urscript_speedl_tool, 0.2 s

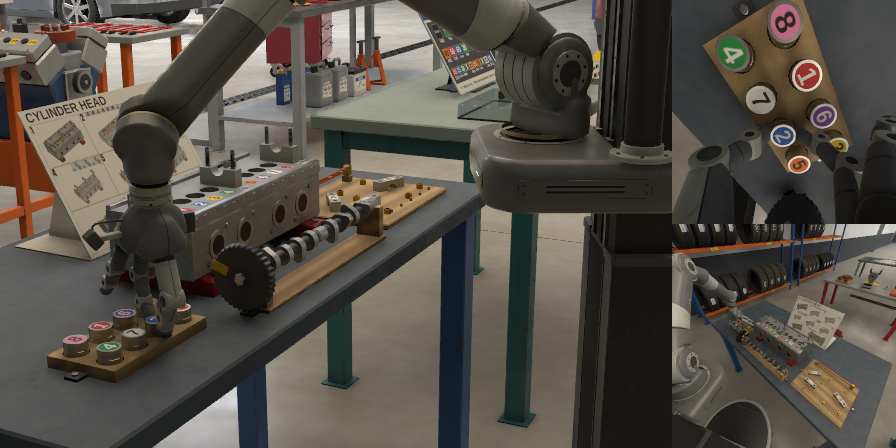R -271 569 1445, -2 100 5, -54 -5 84, 31, tips 0 -30 175, 30 120 161, 0 25 177, -30 122 160. Base. Camera 614, 0 29 96, 100 1 0

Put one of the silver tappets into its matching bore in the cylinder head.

speedl(in_tool([0.000, 0.000, 0.000, 0.00, 0.00, 0.00]), a=5)
rq_move(234)
set_thumb([0.000, 0.122, -0.060])
set_index([0.000, -0.035, 0.030])
set_middle([0.000, -0.168, -0.108])
set_ring([0.000, -0.036, 0.030])
set_base([0.000, 0.000, 0.00])
